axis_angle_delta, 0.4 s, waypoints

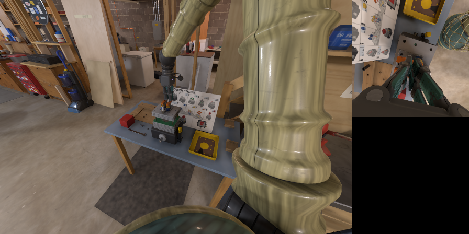R 703 -357 325, -1 2 -100, -59 81 2, 5. Base. Head -32 38. Camera 124 -47 682, 67 -42 -62, -53 -85 0

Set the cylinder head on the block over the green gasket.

position: 0.0 0.1 -0.4; rotation: 0.86 -0.50 -0.04 0.4; gripper: 0.0
base: 0.0 0.0 0.0
head: 0.1 -0.1
